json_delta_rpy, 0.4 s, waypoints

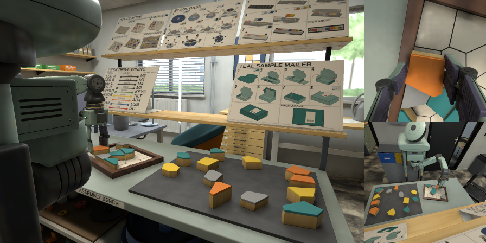R 562 271 62, 0 0 -100, 100 -4 0, 52. Base. Camera 11 -396 310, 87 45 -18, 46 -89 1

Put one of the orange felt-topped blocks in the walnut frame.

{"arm": {"position": {"x": 0.0, "y": 0.0, "z": -18.0}, "rotation": {"roll": 0.1, "pitch": 0.0, "yaw": 0.5}, "grip": 0.36}, "base": {"forward": 0.0, "left": 0.1, "turn_left": 0.0}}
